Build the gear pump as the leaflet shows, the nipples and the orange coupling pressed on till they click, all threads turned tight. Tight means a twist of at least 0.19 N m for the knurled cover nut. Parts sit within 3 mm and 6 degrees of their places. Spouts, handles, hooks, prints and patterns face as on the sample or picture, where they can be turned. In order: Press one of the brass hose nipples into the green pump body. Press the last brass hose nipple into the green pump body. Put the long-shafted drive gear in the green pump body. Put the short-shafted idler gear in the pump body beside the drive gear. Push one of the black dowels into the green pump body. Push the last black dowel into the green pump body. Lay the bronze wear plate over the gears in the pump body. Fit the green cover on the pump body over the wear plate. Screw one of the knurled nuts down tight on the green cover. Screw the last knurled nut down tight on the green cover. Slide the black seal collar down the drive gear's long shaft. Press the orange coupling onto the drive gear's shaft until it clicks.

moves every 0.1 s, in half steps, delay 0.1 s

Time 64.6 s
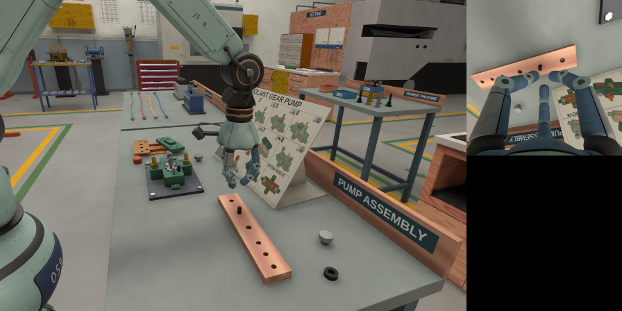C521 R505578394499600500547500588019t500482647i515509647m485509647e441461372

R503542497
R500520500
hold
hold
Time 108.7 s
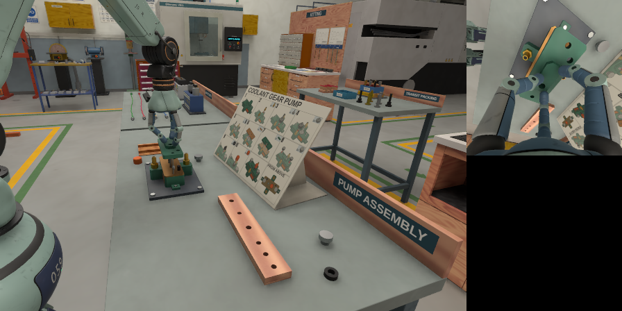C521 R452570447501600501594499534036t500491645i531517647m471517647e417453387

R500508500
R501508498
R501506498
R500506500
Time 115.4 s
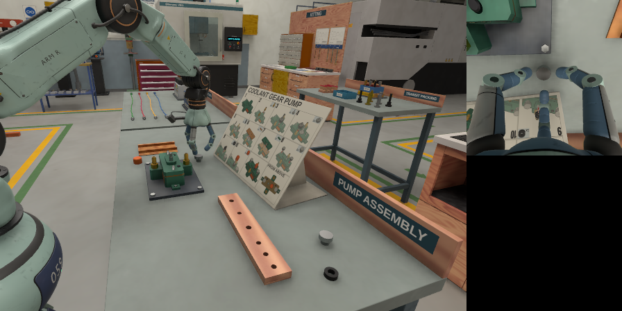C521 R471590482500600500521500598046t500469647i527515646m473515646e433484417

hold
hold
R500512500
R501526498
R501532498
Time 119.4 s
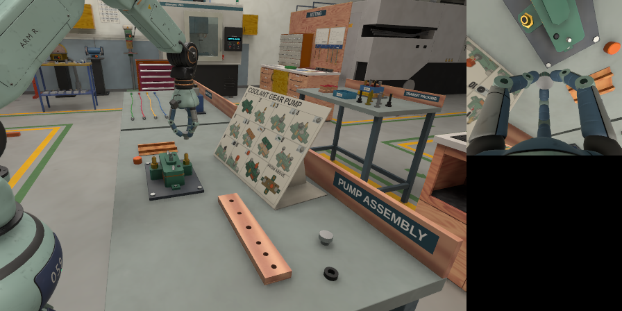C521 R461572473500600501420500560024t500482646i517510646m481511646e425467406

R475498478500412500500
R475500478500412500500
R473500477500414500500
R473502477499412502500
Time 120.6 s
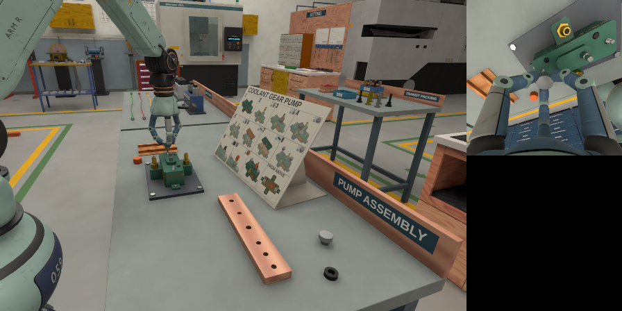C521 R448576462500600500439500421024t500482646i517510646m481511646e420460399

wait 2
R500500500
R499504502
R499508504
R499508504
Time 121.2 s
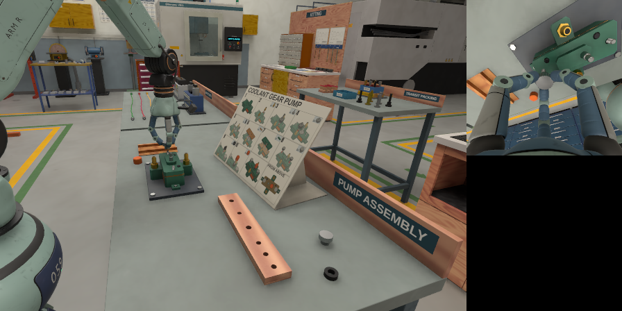C521 R448577462500600500439500421024t500482646i517510646m481511646e420460400

R499506502
R500508500
R500510500
R500510500
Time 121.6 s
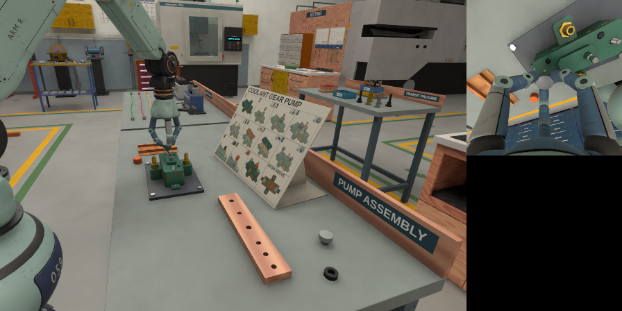C521 R448579462500600500439500421024t500482646i517510646m481511646e420461401

R498508499
R498508499
R498508499
R498498499
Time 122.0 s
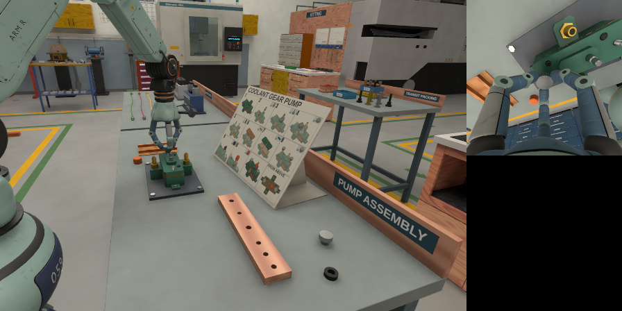C521 R448581462500600500439501421024t500482646i517510646m481510646e421462401

hold
hold
hold
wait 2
R498500501500524500500
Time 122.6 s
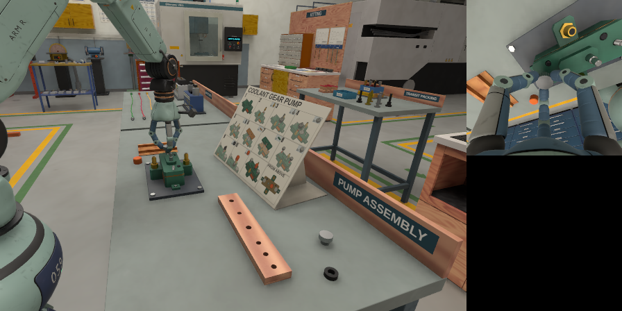C521 R448580462500600500439500421024t500481646i517510646m481510645e421462401

R498500501500568500500
R498502501500600500500
R498502501500608500500
R498502501500610500500
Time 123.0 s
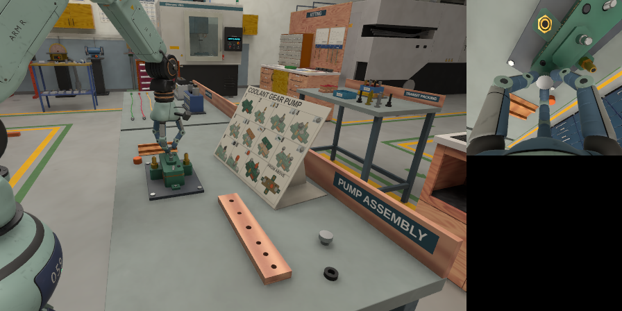C521 R448581462500600500404501472024t500481646i518509646m482511645e421462401

R498502501500612500500
R498502501500614500500
R499502502500614500500
R499502504500614500500
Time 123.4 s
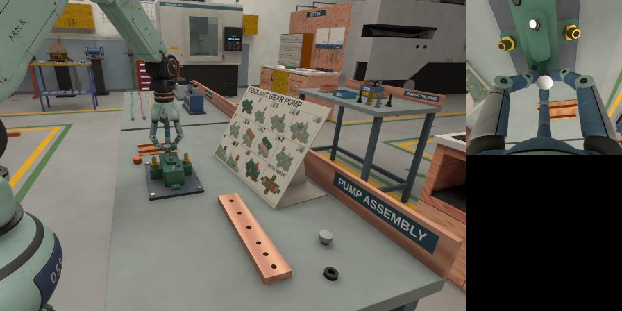C521 R448581462500600500415500552024t500481646i518509646m482511645e421462401

R499502504500612500500
R499502504502610499500i483494493
R499502504502610499500
R501502504500612500500
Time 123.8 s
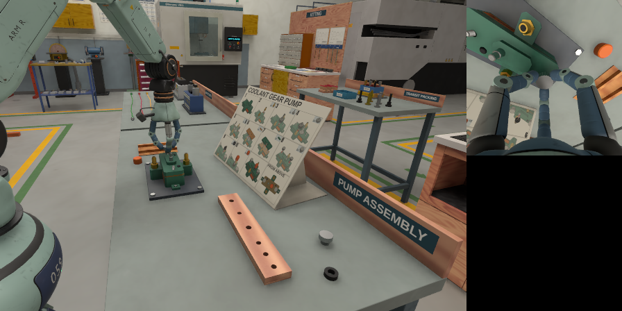C521 R448581462501600500481500598024t500481646i518509646m482510645e420462401

R501502504500612500500
R501502502500612500500
R501502502502612499500
R501502502502612499500
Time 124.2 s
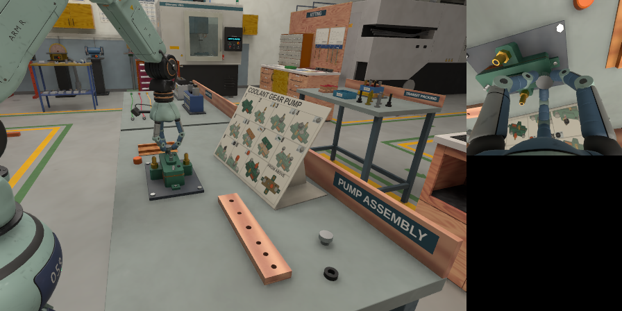C521 R448581462500600500550500586024t500481646i517509646m482510645e420462401

R501502502500612500500
R503502503500612500500
R502502501500612500500
R502502501501610498500
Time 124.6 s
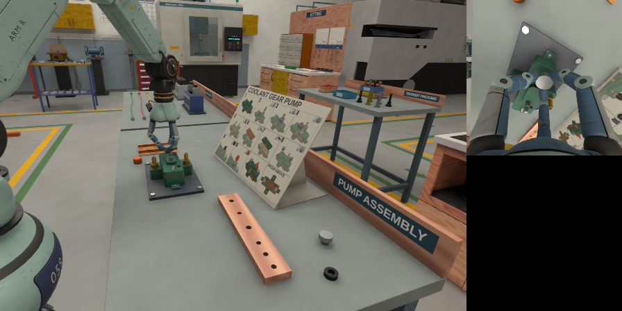C521 R448581462500600500598500521024t500481646i517509646m481510645e421462402

R502502501500612500500
R502502501500610500500
R502504501500610500500
R500502500501612498500
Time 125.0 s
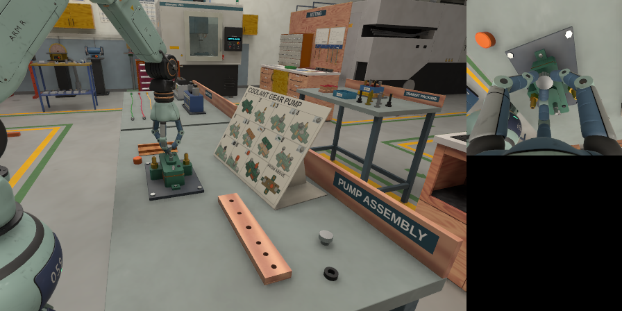C521 R448581463500600500575500434024t500481646i517510646m481510645e421462402

R501502498500612500500
R501502498500608500500
R500502500500612500500
R498502499500584500500
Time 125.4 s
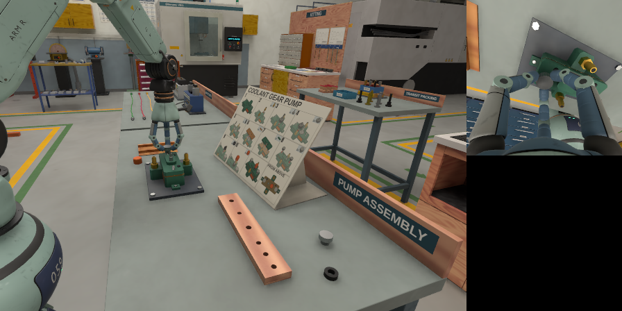C521 R448581463501600501502501400024t500481646i517510646m481510645e421462401

R498502499500542500500
hold
hold
R496502499499494502500t500509496i487495494m511493495
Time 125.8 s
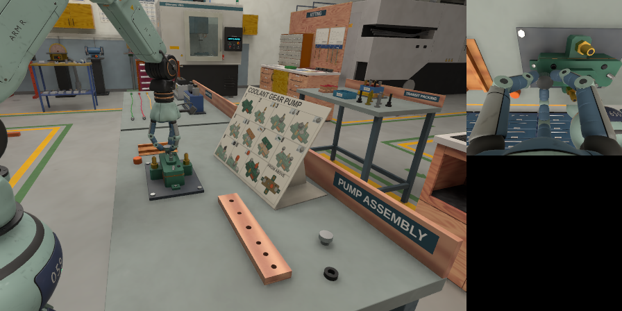C521 R448581462501600501483501401024t500481646i517510646m481510645e421462401

R496502499499482502500t500503499i496498499m504498499
R496502499500444500500t500499500i501500500m499501500
R496502499500402500500t500497500i503501500m497502500
R496502499500382500500t500496500i503502500m497502500
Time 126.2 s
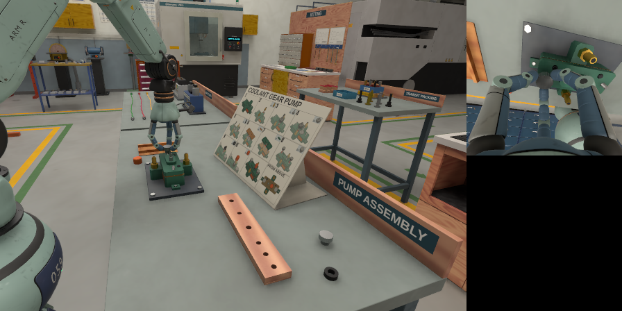C521 R448581462500600501511501401027t500480647i519510647m480511646e421462401

R498502499500380500500
R500500500500380500500m501500500
R500500500499380502500
R500500500499382502500t500499500i501501500m501500500
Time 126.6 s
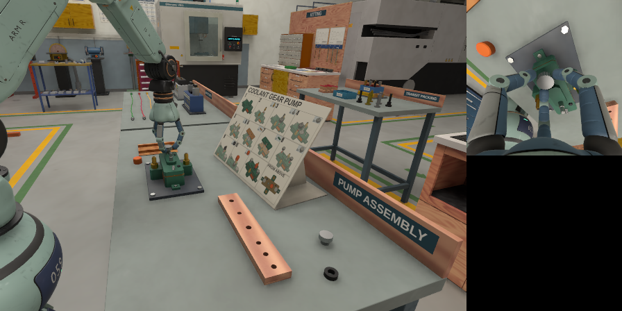C521 R447581462500600501585500447032t500476646i521512647m479512646e420462401

R500500500500380500500t500498500m499501501
R500500500500380500500
R500500500500382500500
R500500500500380500500
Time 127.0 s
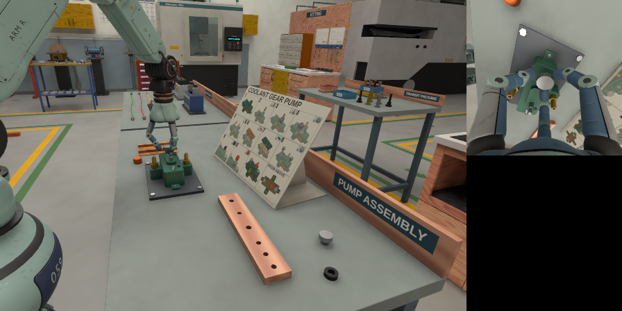C521 R447581462500600500590500544035t500474647i522513647m478513647e420462402

R500498500500382500500
R500500500500382500500m499500500
R500500500499382502500
R500500500499380502500
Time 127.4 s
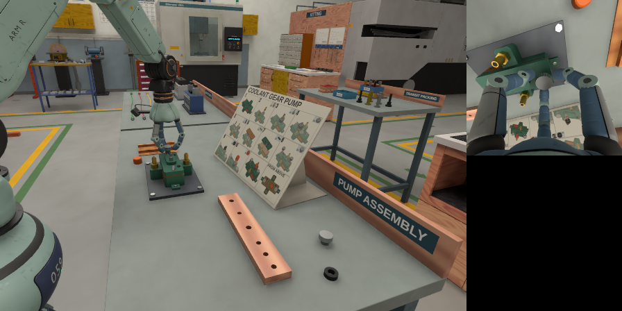C521 R447581462500600500533500594035t500474647i522513647m478513647e420462401

R500500500500380500500
R500500500500382500500
R500500500500384500500
R500500500500382500500
